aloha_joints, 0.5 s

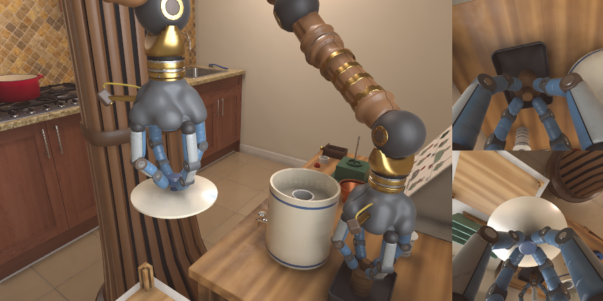R joints 46 83 -131 117 62 -59 -9, 502 -205 276, 0 0 -100, 0 100 0, 24, tips 0 -20 178, 21 2 178, 0 23 179, -23 2 179. L joints 1 43 -49 30 34 -66 72, 754 94 83, -1 0 -100, -66 -75 0, 31, tips 0 26 178, 26 0 178, 0 -25 178, -25 0 178. Torso joints 750. Base. Camera 951 -454 545, -71 59 -39, 64 77 1
[0.017, 0.753, -0.850, 0.519, 0.597, -1.149, 1.250, 0.16, 0.000, 0.026, 0.178, 0.026, 0.000, 0.178, 0.000, -0.025, 0.178, -0.025, 0.000, 0.178, 0.804, 1.442, -2.281, 2.034, 1.076, -1.022, -0.150, 0.12, 0.000, -0.020, 0.178, 0.021, 0.002, 0.178, 0.000, 0.023, 0.179, -0.023, 0.002, 0.179, 0.750, 0.000, 0.000, 0.000]

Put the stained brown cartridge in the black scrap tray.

[0.027, 0.746, -0.854, 0.539, 0.591, -1.159, 1.255, 0.16, 0.000, 0.025, 0.179, 0.027, 0.000, 0.179, 0.000, -0.025, 0.179, -0.026, 0.000, 0.179, 0.805, 1.444, -2.280, 2.036, 1.076, -1.023, -0.149, 0.05, 0.003, 0.001, 0.164, -0.002, 0.004, 0.166, -0.004, -0.012, 0.154, 0.008, 0.003, 0.159, 0.750, 0.000, 0.000, 0.000]
